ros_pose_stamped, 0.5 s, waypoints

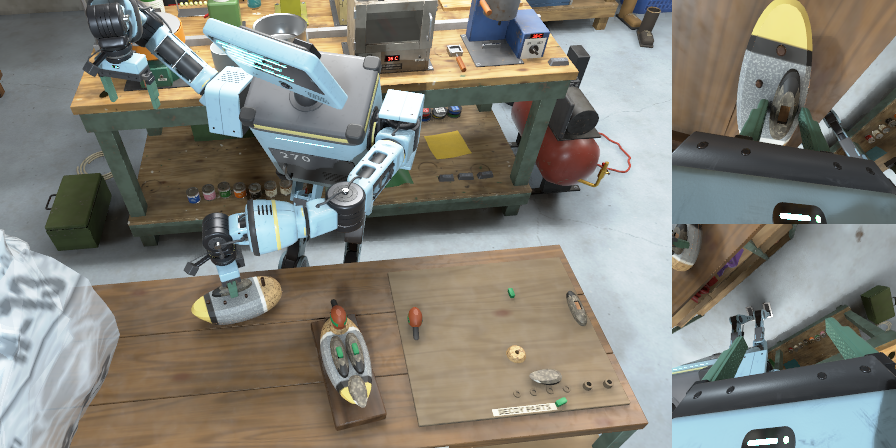R 308 -392 444, 0 0 -100, 0 -100 0, 110. L 550 -86 86, 0 0 -100, -79 -61 0, 44. Base. Camera 1264 416 1221, -65 -19 -74, -27 96 -1
right_pose: {position: {x: 0.3078, y: -0.3922, z: 0.4442}, orientation: {x: -1.000, y: -0.001, z: 0.001, w: 0.000}}
right_gripper: {position: 0.1100}
left_pose: {position: {x: 0.5502, y: -0.0865, z: 0.0856}, orientation: {x: 0.897, y: -0.442, z: 0.001, w: 0.001}}
left_gripper: {position: 0.0435}
base: {forward: 0.0000, left: 0.0000, turn_left: 0.000}

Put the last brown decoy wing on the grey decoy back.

right_pose: {position: {x: 0.3078, y: -0.3921, z: 0.4444}, orientation: {x: -1.000, y: -0.001, z: 0.000, w: 0.000}}
left_pose: {position: {x: 0.5437, y: -0.0724, z: 0.1112}, orientation: {x: 0.897, y: -0.443, z: -0.001, w: -0.002}}
left_gripper: {position: 0.0465}
base: {forward: 0.0001, left: 0.0003, turn_left: 0.000}
